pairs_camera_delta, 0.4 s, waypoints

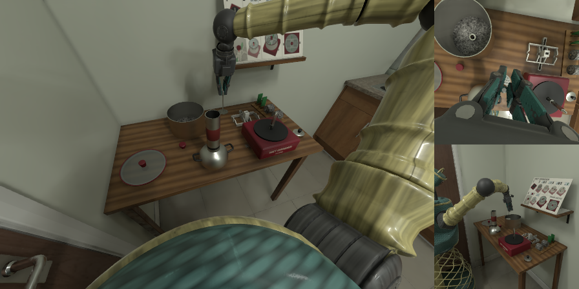R 23 -255 656, -3 50 86, 99 -11 10, 13. Camera 602, 0 -69 -72

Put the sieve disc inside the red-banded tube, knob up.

position x=-24 y=-6 z=-140 rotation rx=-7.3 ry=-0.4 rz=-2.1 grip=-5
